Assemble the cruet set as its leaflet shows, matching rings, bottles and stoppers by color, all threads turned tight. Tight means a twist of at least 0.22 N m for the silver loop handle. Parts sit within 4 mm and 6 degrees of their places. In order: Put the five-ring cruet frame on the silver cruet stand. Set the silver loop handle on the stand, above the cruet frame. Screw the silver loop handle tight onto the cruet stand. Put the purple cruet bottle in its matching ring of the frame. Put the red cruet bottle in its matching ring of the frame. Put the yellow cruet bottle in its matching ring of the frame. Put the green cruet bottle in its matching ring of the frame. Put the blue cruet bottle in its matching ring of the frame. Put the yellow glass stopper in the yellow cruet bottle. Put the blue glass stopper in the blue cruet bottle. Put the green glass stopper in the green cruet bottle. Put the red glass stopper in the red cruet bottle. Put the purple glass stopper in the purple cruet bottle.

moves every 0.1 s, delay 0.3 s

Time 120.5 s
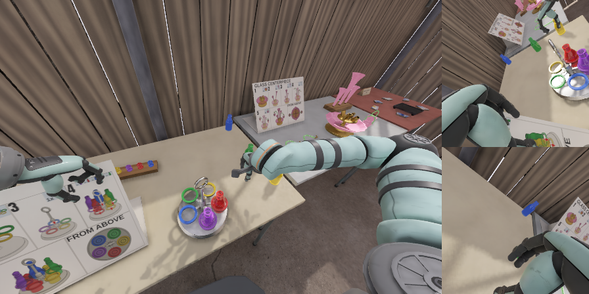C543 R528605331499600500494500600038t513514605i520565606m506565606e602555306 L429576294500600500453500412022t513485604i513437605m506464563e368540219 E482535

R546505518500493500500
R545505518500493500500
R540505517500494500500
R533504514500495500500
R523502510500496500500
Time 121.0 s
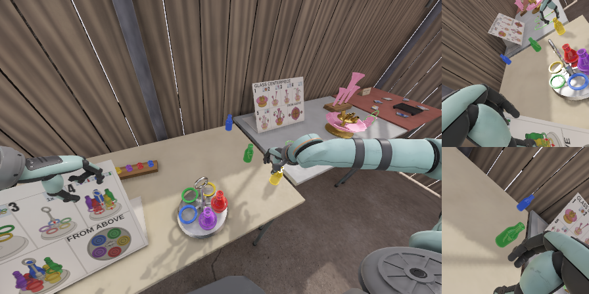C543 R554609342499600500480500598038t513514605i520565606m506565606e619542285 L429576294500600500453500412022t513485604i513437605m506464563e368540220 E482535

R514501505
R506500502500499499500
hold
hold
hold
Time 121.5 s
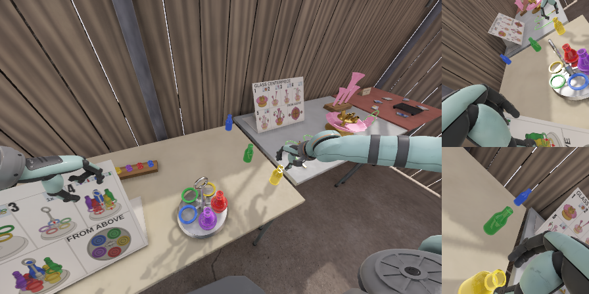C543 R567611348499600500473500596038t513514605i520565606m506565606e622535279 L429576294500600500453500412022t513485604i513437605m506464563e368540220 E482535

hold
hold
R498498498
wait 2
R500499499
hold
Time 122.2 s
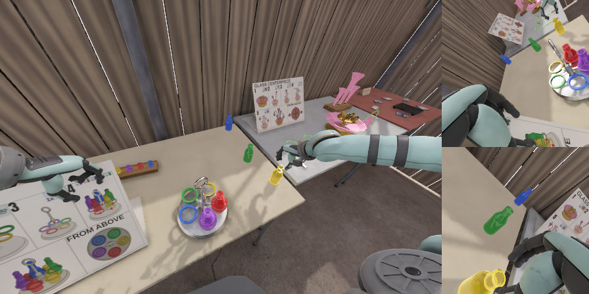C543 R567611348500600500473500596038t513514605i520565606m506565606e622535279 L429576294500600500453500412022t513485604i513437605m506464563e368540220 E482535

R500500499
R500503499
R500507499
R500511499
R501514499t500505500i500497500m500496500
R501513499t500507500i500494500m500494500
